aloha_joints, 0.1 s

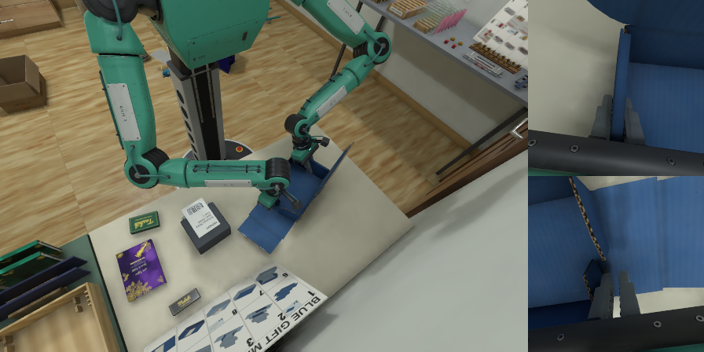R joints 31 18 -52 93 35 -98 33, 530 -82 843, 1 1 -100, 30 -96 -1, 9. L joints 60 34 -110 109 22 -79 109, 496 157 823, 48 17 -86, 23 -97 -6, 11. Torso joints 773. Base. Camera 749 -364 1613, -36 37 -86, 61 79 9
[1.055, 0.591, -1.915, 1.904, 0.384, -1.375, 1.909, 0.10, 0.549, 0.318, -0.903, 1.623, 0.616, -1.709, 0.577, 0.08, 0.773, 0.000, 0.000, 0.000]

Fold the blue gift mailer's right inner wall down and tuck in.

[1.039, 0.572, -1.936, 1.881, 0.337, -1.396, 1.925, 0.08, 0.563, 0.274, -0.938, 1.608, 0.613, -1.719, 0.620, 0.09, 0.772, 0.000, 0.000, 0.000]
